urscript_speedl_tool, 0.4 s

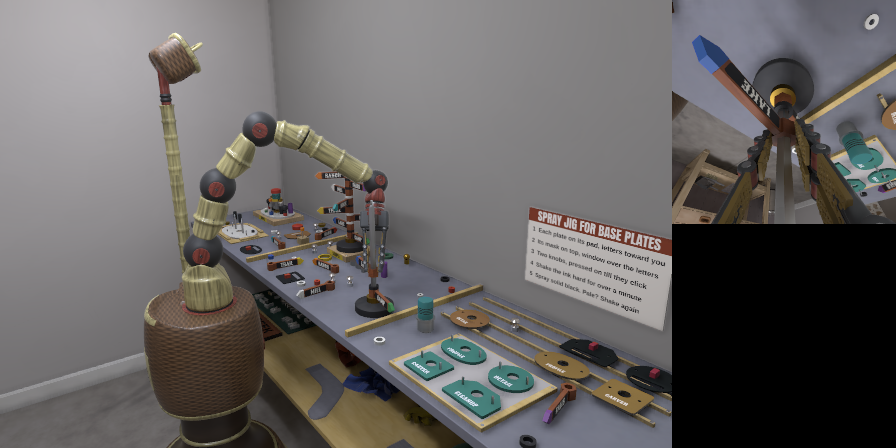R 95 608 1555, -8 90 -42, 99 1 -16, 30. Base. Camera 761, -1 28 96, 100 5 0

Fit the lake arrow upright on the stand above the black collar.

speedl(in_tool([0.030, 0.000, 0.065, -0.01, 0.00, 0.01]), a=5)
rq_move(169)
set_base([0.000, 0.000, 0.000])
